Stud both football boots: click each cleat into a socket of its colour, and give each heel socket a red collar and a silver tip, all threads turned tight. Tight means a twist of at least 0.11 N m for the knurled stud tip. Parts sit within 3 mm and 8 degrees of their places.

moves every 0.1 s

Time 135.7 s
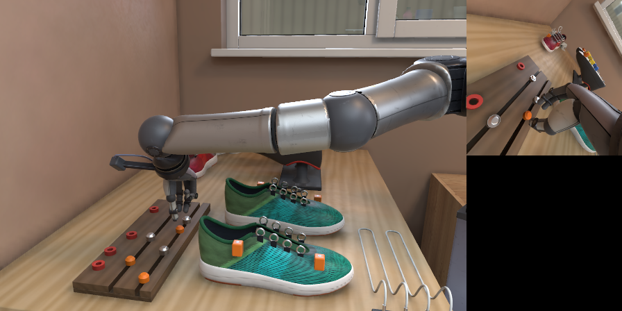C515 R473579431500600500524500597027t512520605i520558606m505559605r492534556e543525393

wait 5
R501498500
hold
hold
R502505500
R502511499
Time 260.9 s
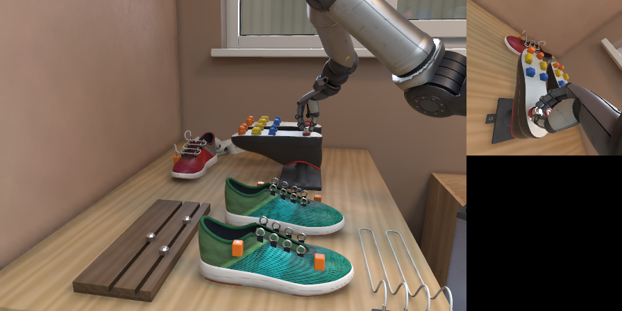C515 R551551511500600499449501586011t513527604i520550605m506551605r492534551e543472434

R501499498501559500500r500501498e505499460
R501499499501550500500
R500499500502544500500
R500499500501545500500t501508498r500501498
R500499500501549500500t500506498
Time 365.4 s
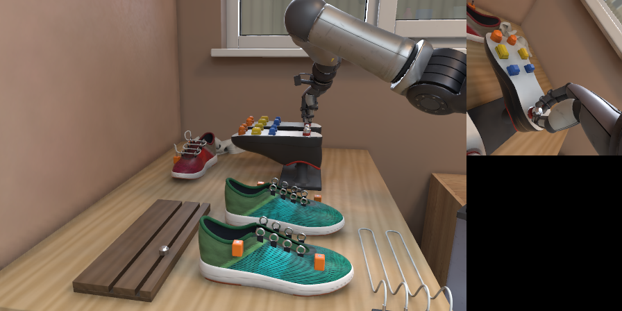C515 R558552544500600499492501600011t512527604i520551606m505549605r492534551e537486455

R498498499501554500500r500500498
R498499499501556500500r500500498
R499499499500560499500
R499499499500565499500t504511497r500501498
R499499499500569499500
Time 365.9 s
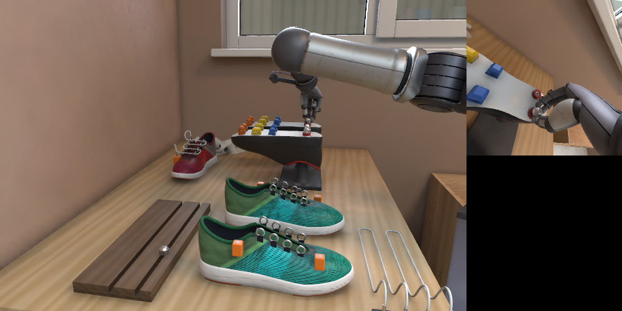C515 R557552544499600499567501574011t511527604i520550606m505550606r492534548e531502452

R500499500500571499500
R500499500500572499500
R500499500500565499500t505511497m499494497r499501499
R500498499500545499500
R500498499500524499500
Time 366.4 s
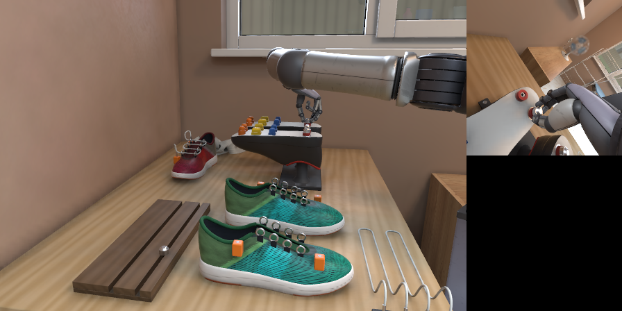C515 R557552544500600500600500492010t511527604i520551606m504549605r491536547e537510469

hold
hold
hold
R500499500500499500500t503510498
R500499500500497500500t501504499i500497499m500498499
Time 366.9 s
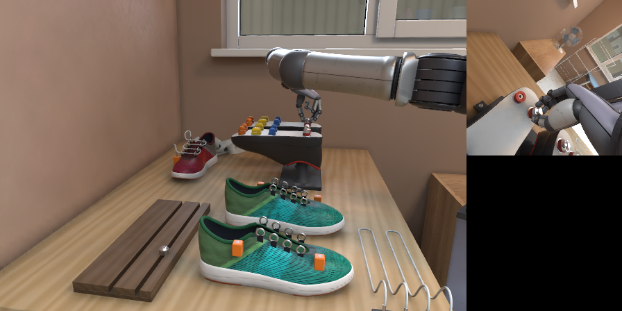C515 R557552544500600500599500484011t512527605i520551606m504549605r491536547e538511471

R500499500500495500500t500499500i500501500m500501500
R500499500500490500500t500498500i500502500m500502500
R500499500499472500500t500497500i500503500m500503500
R501499499500453500500t500496500i500504500m500504500
R500498498500438500500t501495500i500506500m500507500r500499503
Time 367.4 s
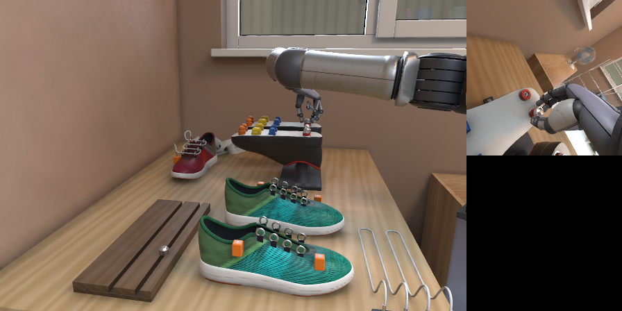C515 R557552545499600500598501519020t512523605i520555606m504554605r491536547e535510465

R501498497500432500500t501497500m501506500r501498505
R501498498500432499500i500502500m501503500r501498506e492470463
R501498499501433499500r500499505
R501498500502438499500
R502498499501443499500r500500502e519444501
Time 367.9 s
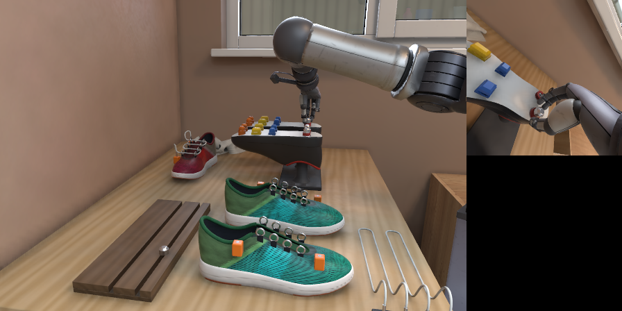C515 R556552544498600499550502587025t512520605i520558606m505558605r491534554e532496451

R503498499501447499500
R503499500501448499500r500500501
R503500500501448499500e528466525
R502500500501445499500
R501499500501439499500e519498535
